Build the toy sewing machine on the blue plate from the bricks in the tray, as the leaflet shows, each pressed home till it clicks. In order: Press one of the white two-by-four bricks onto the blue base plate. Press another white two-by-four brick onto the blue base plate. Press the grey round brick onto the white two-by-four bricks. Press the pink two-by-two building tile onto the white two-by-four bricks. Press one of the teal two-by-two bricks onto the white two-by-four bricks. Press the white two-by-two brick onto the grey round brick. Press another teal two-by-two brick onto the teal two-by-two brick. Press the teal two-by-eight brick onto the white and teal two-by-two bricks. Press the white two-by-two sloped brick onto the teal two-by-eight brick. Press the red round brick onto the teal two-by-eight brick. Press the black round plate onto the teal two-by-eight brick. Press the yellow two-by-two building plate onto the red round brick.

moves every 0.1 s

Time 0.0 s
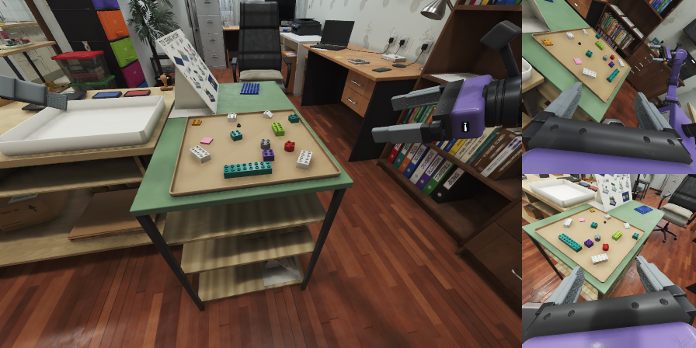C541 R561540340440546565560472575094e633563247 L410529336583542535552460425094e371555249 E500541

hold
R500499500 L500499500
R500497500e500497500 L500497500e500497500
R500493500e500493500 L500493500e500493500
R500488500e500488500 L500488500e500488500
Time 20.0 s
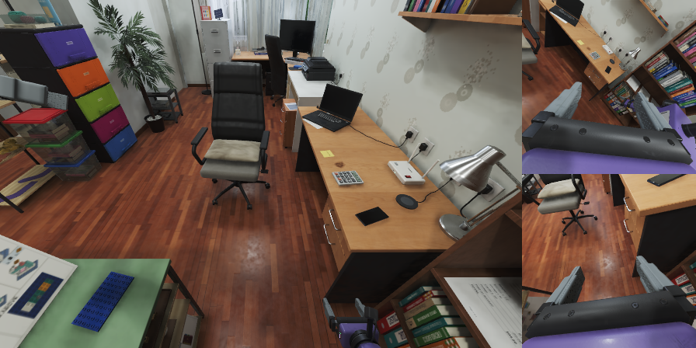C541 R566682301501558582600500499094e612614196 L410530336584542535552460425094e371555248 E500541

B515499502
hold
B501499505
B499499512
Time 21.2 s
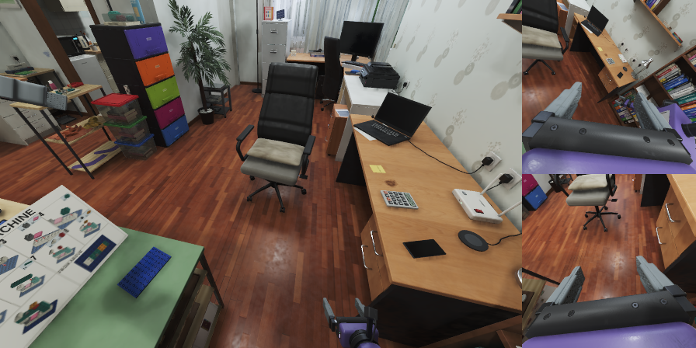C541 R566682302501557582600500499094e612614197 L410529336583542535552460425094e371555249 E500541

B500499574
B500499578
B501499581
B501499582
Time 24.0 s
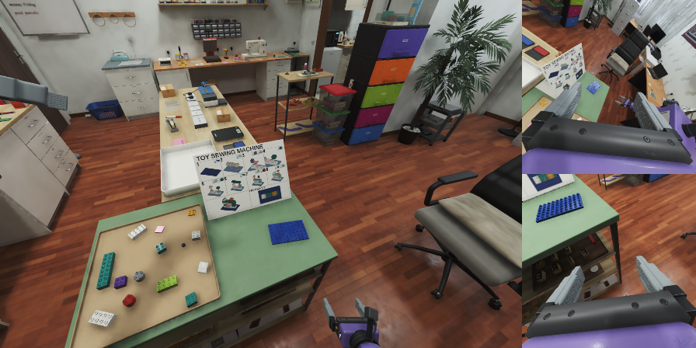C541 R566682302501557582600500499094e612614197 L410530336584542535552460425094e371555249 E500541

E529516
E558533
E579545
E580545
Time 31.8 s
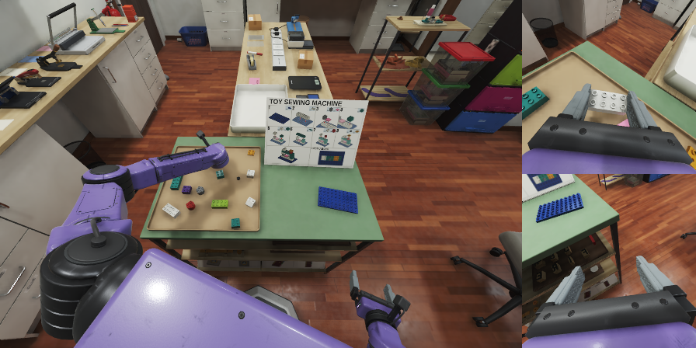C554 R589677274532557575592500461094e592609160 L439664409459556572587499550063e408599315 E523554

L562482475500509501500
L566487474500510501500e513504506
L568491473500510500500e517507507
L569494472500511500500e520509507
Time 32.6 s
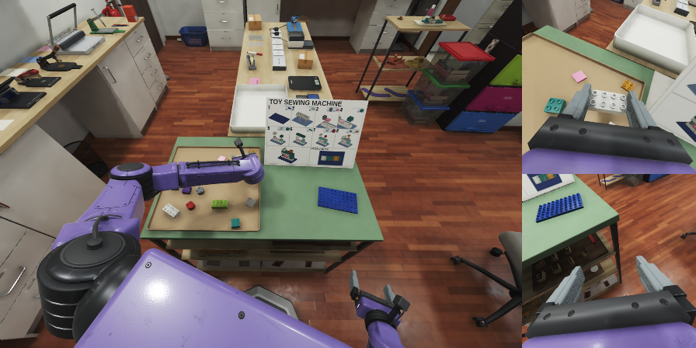C554 R589678274532557575592500461094e592609160 L482659392476556579596500528063e418602319 E523554

L569498472500513500500
L569498472501513500500e534511505
L569499471500513500500e536512504
L570500471500513500500e538512502
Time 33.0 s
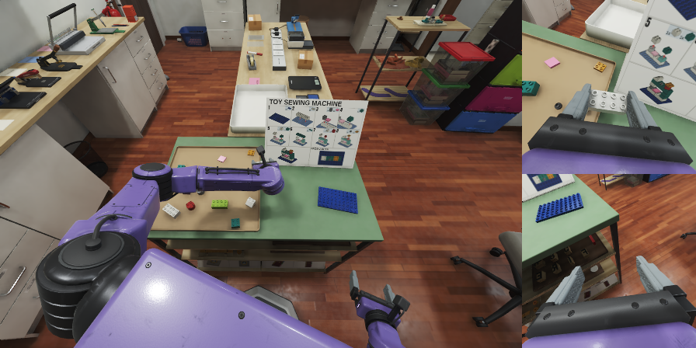C554 R589677274532557575592500461094e592609160 L504658383488556582599500515063e430605322 E523554

L570501471500514500500
L569501472500513500500
L569501472500513499500
L569502471500512499500
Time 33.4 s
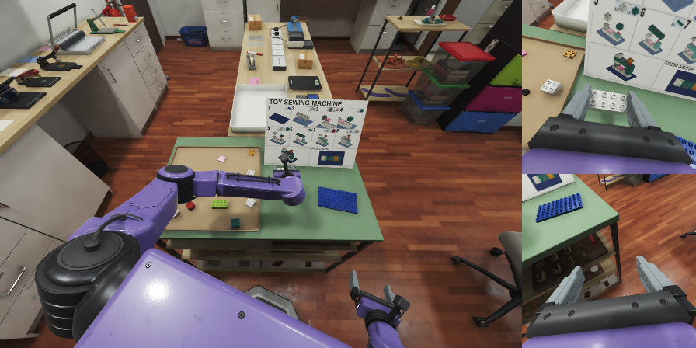C554 R589678274532557575592500461094e592609160 L526659374500556583600500500063e443608322 E523554

L569503470500512499500e547509492
L569503470500512500500e548509488
L568504470500511500500e549509485
L568505471500511500500
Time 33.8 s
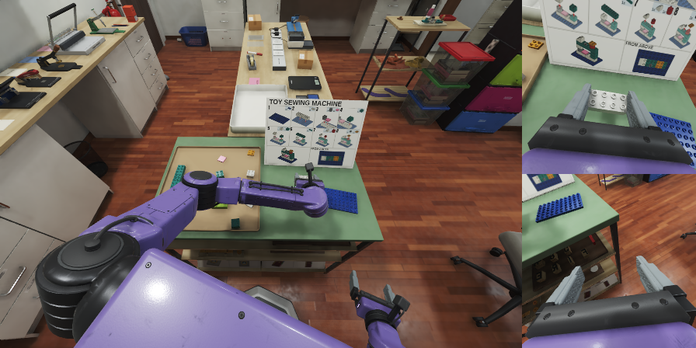C554 R589678274532557575592500461094e591609160 L548660365510556582599500488063e459610319 E523554

L565508472500510500500
L561509474500509500500
L552512477500507499500
L542513481
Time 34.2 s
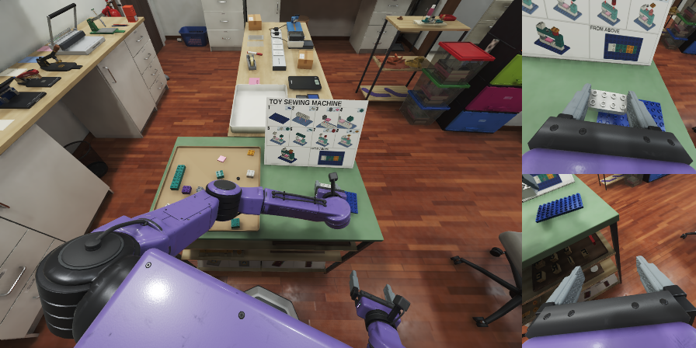C554 R589677274532557575592500461094e591609160 L567663357517556581598500479063e475612312 E523554

L530515486500503499500
L519515491
L510512495
L504508498
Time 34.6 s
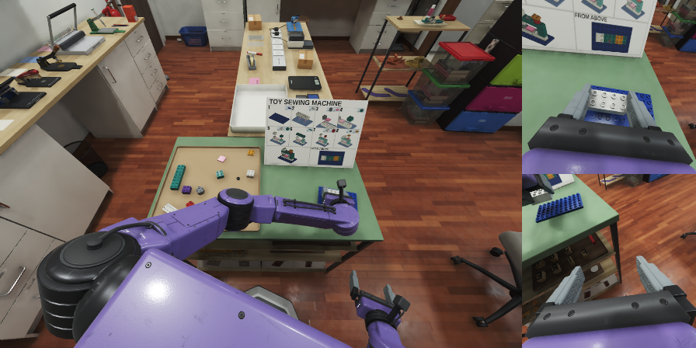C554 R589677274532557575592500461094e591609160 L574667354519555581597500477063e483612306 E523554

hold
L500503500
hold
hold
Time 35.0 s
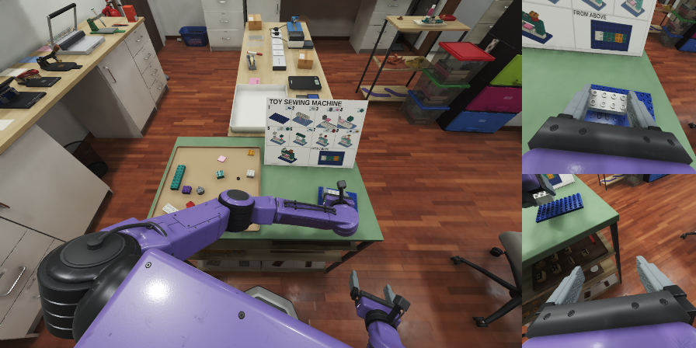C554 R589677274532557575592500461094e592609160 L574668354519555581597500477063e484613306 E523554

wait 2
L499503501
L499506503499499501500
L499510504
L500513504
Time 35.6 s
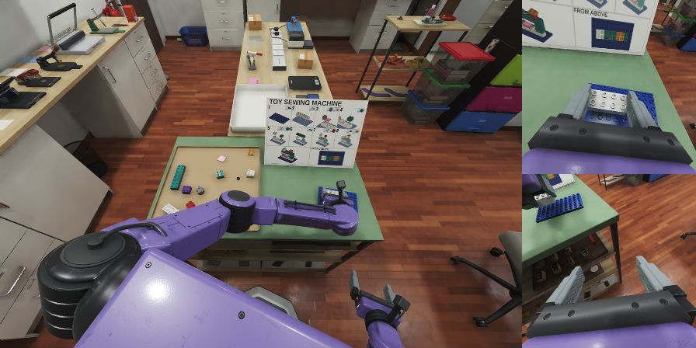C554 R589677274532557575592500461094e592609160 L574670354518556581598500478063e484613305 E523554

L500512503
L500508501
L500505500
L500504500
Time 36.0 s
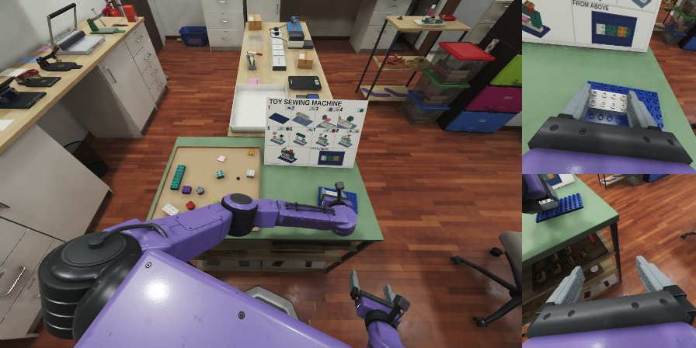C554 R589677274532557575592500461094e592609160 L574673355518556581598500478063e485614303 E523554

L500504500
L500504500
L500508500
L500512500
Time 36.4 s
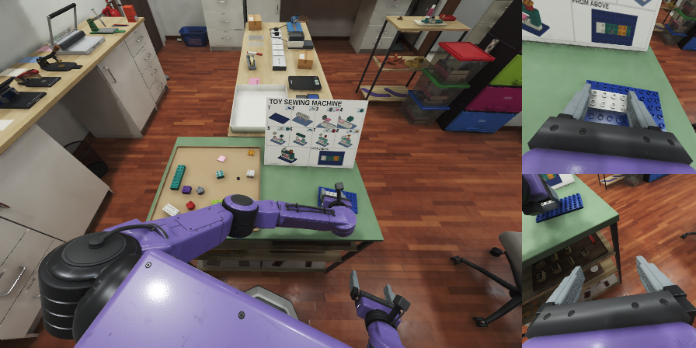C554 R589677274532557575592500461094e592609160 L574674355518556581598500478063e486614303 E523554

L500516500
L500519500
hold
L499517500
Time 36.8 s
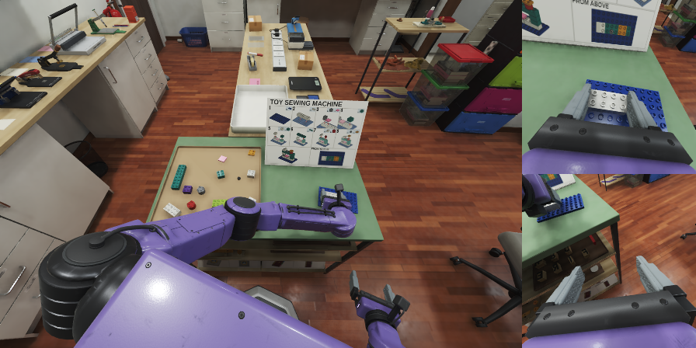C554 R590677275532557576592500461094e593610161 L575675356519555582598500478063e489614302 E523554

hold
hold
hold
L499509500
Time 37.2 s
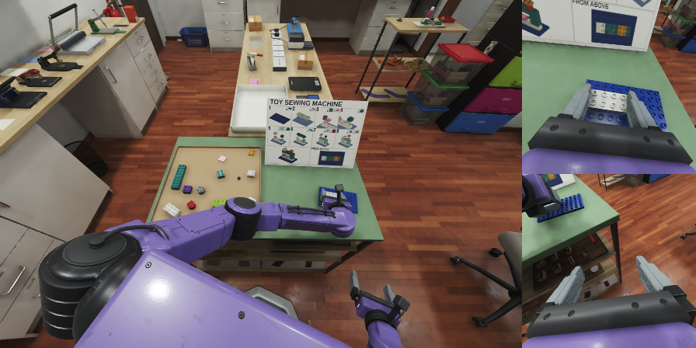C554 R590677275532557576592500461094e593610161 L575675356518554582598500478063e489614302 E523554

L499502500
L499501500
L500500500498499501510
L500500500499499500508e500501497
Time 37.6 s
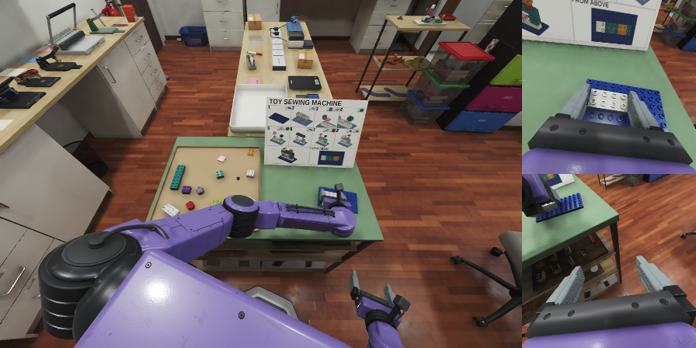C554 R589677274532557575592500461094e592609160 L574675355518556581598500478073e486614302 E523554

hold
L500500500499500500500
hold
L499498500
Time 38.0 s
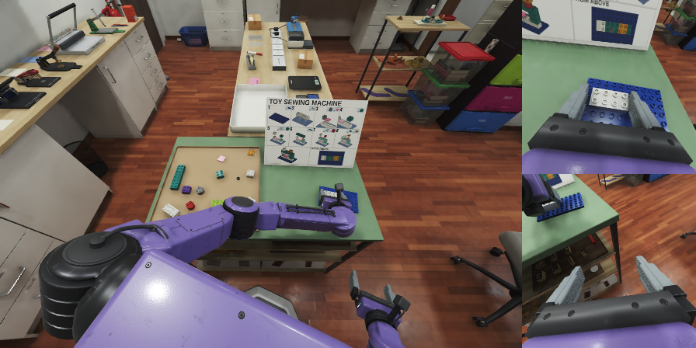C554 R589677274532557575592500461094e592609160 L574675355518556581598500479071e486614301 E523554

L499496500
hold
L500497500
hold
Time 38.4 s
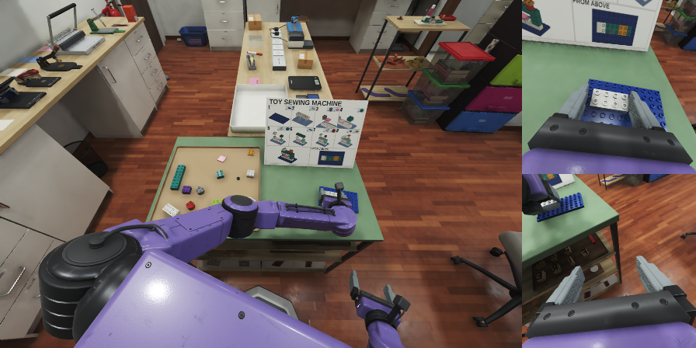C554 R589677274532557575592500461094e592609160 L574674355518556581598500479071e486614302 E523554

hold
hold
L500500500500500500460
L500500500500500500460
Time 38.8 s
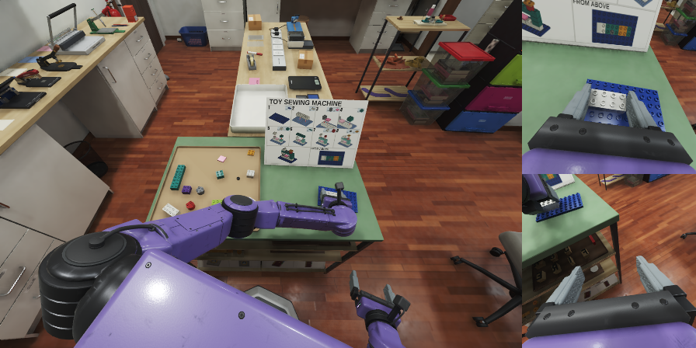C554 R589677274532557575592500461094e592609160 L574674355518556581598500479062e486614302 E523554

L500500500500500500490
L500500500500500500490
L500503500500500500490
L500506500
L500511500
L500515500
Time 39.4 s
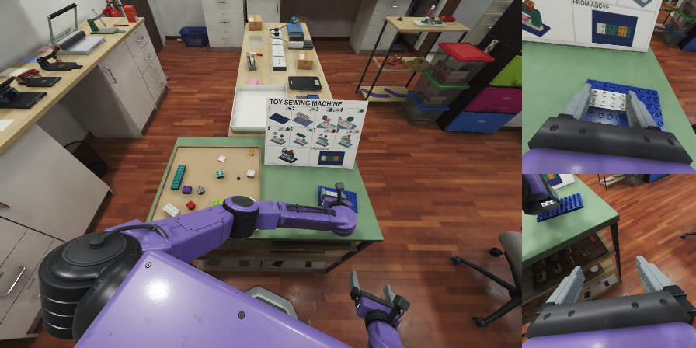C554 R590677275532557576592500461094e592609161 L575674356518556581598500479062e487614303 E523554

L500517500
hold
hold
hold
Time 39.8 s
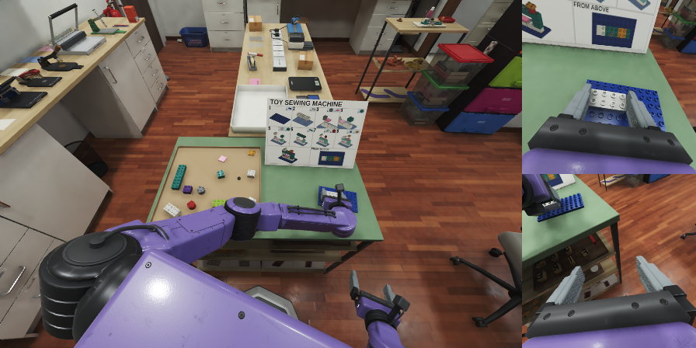C554 R590677275532557576592500461094e593610161 L575674356518553583598500478062e489614302 E523554

hold
L499509500
L499502500
L500501500
L500501500497500501514
